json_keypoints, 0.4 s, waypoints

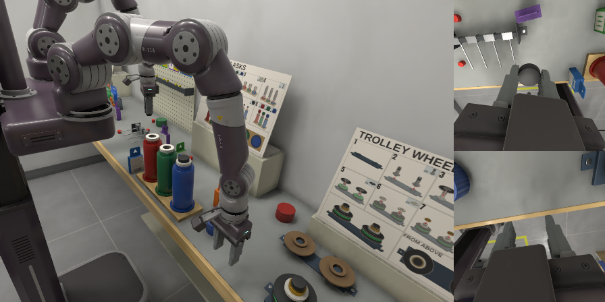R 240 -559 80, 0 1 -100, 0 -100 -1, 50. L 396 170 208, 0 1 -100, -28 -96 -1, 34. Base. Camera -95 -855 598, 63 63 -46, 74 -66 10
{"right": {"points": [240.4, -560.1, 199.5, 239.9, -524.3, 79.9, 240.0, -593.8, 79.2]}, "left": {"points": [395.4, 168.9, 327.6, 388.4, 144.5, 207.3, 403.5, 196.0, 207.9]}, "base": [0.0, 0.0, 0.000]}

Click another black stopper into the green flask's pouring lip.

{"right": {"points": [240.4, -560.0, 199.7, 239.9, -524.1, 80.0, 240.0, -593.7, 79.3]}, "left": {"points": [367.5, 72.6, 359.7, 359.0, 51.9, 239.7, 375.2, 93.2, 239.6]}, "base": [0.0, -0.1, 0.000]}
